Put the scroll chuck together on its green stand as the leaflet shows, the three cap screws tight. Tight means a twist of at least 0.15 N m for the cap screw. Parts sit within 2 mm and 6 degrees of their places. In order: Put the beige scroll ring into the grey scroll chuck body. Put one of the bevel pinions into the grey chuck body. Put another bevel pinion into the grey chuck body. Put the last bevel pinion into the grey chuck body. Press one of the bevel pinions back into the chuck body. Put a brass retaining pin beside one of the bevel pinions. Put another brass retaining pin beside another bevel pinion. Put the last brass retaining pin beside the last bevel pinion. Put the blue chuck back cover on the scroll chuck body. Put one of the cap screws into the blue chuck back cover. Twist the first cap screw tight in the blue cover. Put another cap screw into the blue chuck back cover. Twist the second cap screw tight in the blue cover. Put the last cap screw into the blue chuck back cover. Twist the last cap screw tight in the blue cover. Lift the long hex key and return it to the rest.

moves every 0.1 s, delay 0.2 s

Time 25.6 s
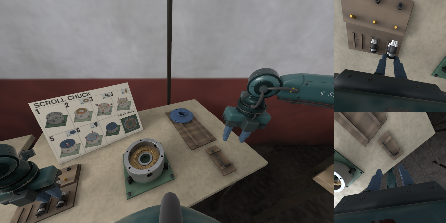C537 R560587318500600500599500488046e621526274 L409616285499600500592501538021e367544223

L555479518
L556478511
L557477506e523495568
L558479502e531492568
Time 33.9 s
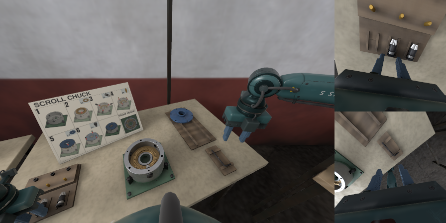C537 R560587318500600500599500488046e621526274 L395628273500600499592500539032e370541211

hold
L500500500500500500468
hold
hold
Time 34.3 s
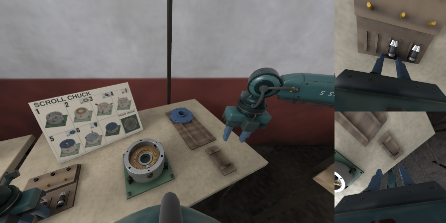C537 R560587318500600500599500488046e621526274 L395630274500600499592500539032e370541212

hold
hold
hold
L501492500
L503484502500502500500
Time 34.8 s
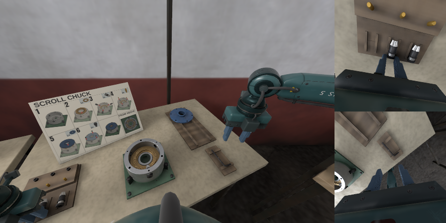C537 R560587318500600500599500488046e621526274 L395630274500600499592500539021e370541212

L511481508500510500500
L521481514500520500500
L533477522500530500500
L540472527501536500500
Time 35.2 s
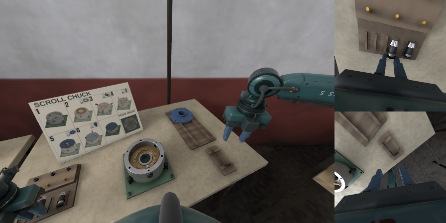C537 R560587318500600500599500488046e621526274 L397624275500600499595500533021e370541211

L544470529500540500500
L546469530500542500500
L547469531500542499500
Re500499500 L547471531500542499500e509500571
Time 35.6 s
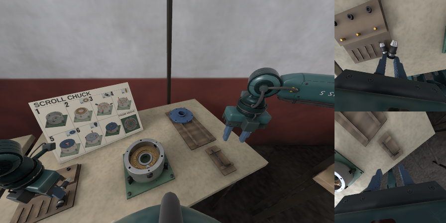C537 R560587318500600500599500488046e621526274 L413612286500600500598500481021e366544229

L548477532500545500500
L549486534501546500500
L548497531500543499500
L544505527500539499500
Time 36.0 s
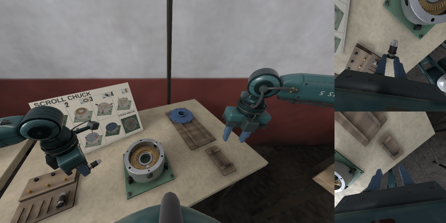C537 R560587318500600500599500488046e621526274 L434600300499600500565500424021e370545261

L533507521501529499500e525501536
L520506514501519499500e516498521
L509503507501509499500e508500508
hold
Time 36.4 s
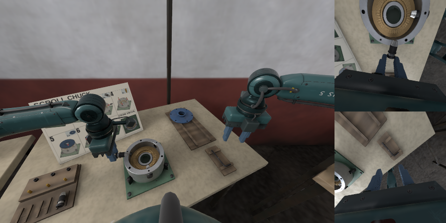C537 R560587318500600500599500488046e621526274 L452601311500600499513499401021e383545284

hold
hold
L492496506500503500500
L484491513500507500500
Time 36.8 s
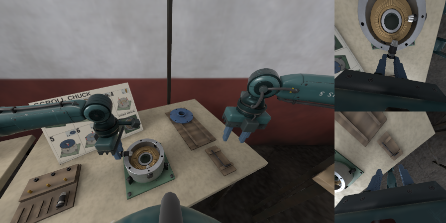C537 R560587318500600500599500488046e621526274 L455602313500600500505500400021e385545286

L477490519500510500500
L474494521500512501500
L479508517500509501500
L487523511501506500500
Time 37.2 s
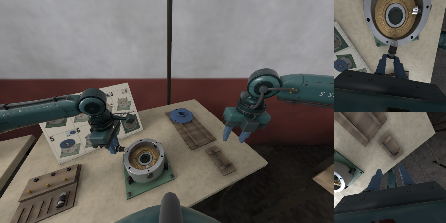C537 R560587318500600500599500488046e621526274 L449599318500600500495500400021e382545283

L494533504
L499535501
L506525499500500500500
L511512498
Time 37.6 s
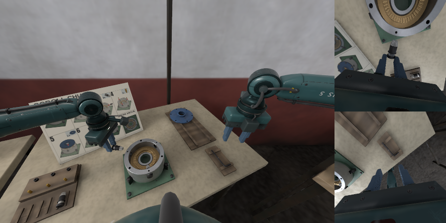C537 R560587318500600500599500488046e621526274 L442607324500600500485500401021e381548281

L514504498
L516501497e509499511
L515500498e508498510
L514499498e508500509
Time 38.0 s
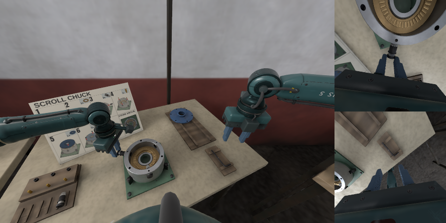C537 R560587318500600500599500488046e621526274 L447615323500600500485500401021e384551285

L513499498e507500508
L512500498
L508501499
L503500499
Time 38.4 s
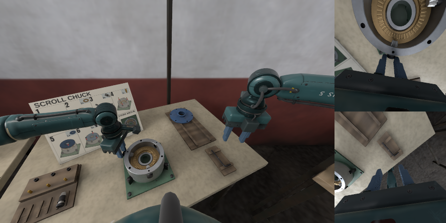C537 R560587318500600500599500488046e621526274 L452614322500600500486500401021e387551288

hold
hold
L500501500500500500510
L500501500500500500506
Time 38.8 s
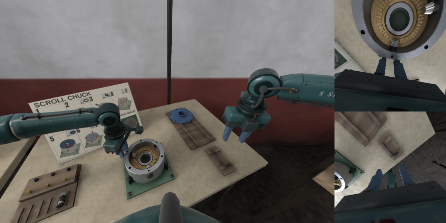C537 R560587318500600500599500488046e621526274 L454614322500600500486500401021e388551289

hold
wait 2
L496500501
L493500501500500500486
L495500501
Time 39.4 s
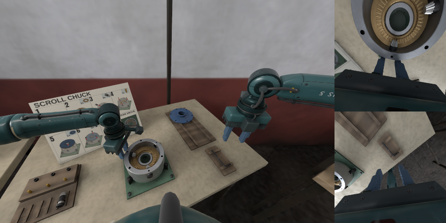C537 R560587318500600500599500488046e621526274 L454614322500600500486500401027e388551289

hold
L500500500
hold
L503500499
L506500499
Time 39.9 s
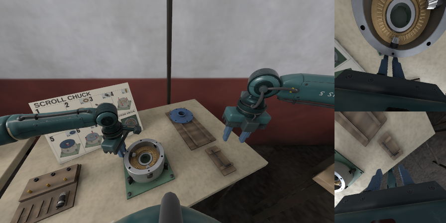C537 R560587318500600500599500488046e621526274 L452614322500600500486500401013e386551288

L505500500
L502500500
hold
hold
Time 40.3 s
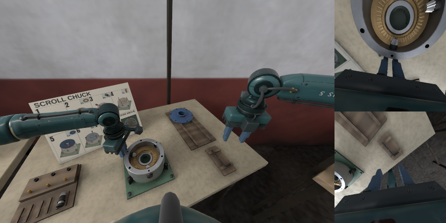C537 R560587318500600500599500488046e622526274 L454614322499600500486500401013e388551289

L497497501
L493492501
L493485500500499500500
L495481498500497500503
L491487493500489500500
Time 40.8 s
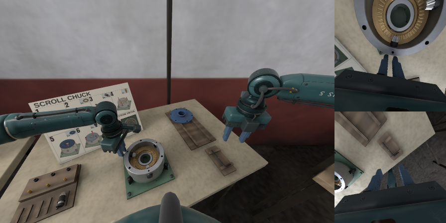C537 R560587318500600500599500488046e621526274 L452611322500600500486500401013e386549287

L485497486500480500506
L477506477500469500500
L470511471499459500505
L466513467499453500500
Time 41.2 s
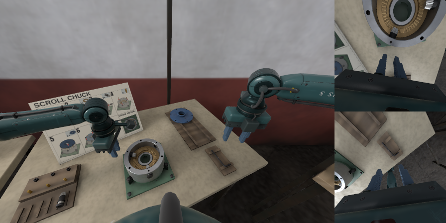C537 R560587318500600500599500488046e621526274 L447608318500600501508501400020e382548283

L464514465500450500506
L463514464500449500500
L463514464500449500505
L464514464499450500500
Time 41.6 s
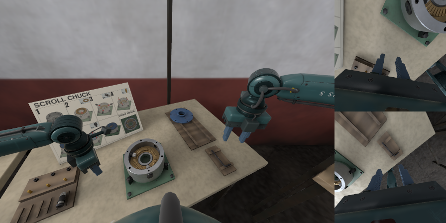C537 R560587318500600500599500488046e621526274 L432614303500600500572500431031e372549264

L464514465499450500504
L466513468500454500500e498488446
L471511472500460500500e502491453
L479508479500470500500e504494466
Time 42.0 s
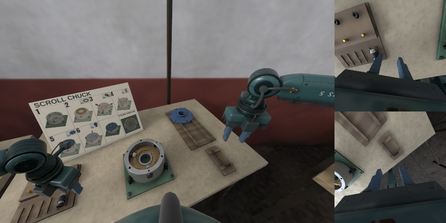C537 R560587318500600500599500488046e621526274 L414621286500600500600500508040e366544232

L486505486500481500500
L493503493499491500500
L498501498499497500503
hold
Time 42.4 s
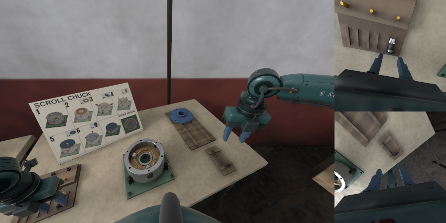C537 R560587318500600500599500488046e621526274 L407623279500600500592500539040e367542221

hold
hold
hold
L500507500500501500491
L499514500501502500489
